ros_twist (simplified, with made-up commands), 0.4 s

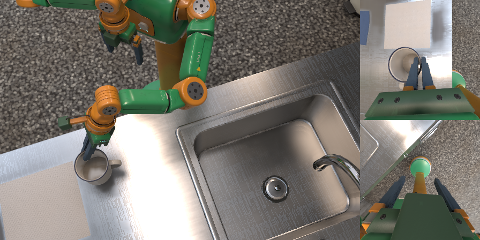R 227 28 1082, 0 0 -100, 0 -100 0, 80. L 506 54 1015, 42 -24 -87, -63 -77 -9, 8. Camera 626 392 1925, -32 -16 -93, -44 90 0

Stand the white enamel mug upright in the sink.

right_twist: {linear: {x: 0.000, y: 0.000, z: 0.000}, angular: {x: 0.00, y: 0.00, z: 0.00}}
right_gripper: {position: 0.080}
left_twist: {linear: {x: 0.002, y: -0.001, z: 0.006}, angular: {x: 0.00, y: 0.00, z: 0.00}}
left_gripper: {position: 0.000}
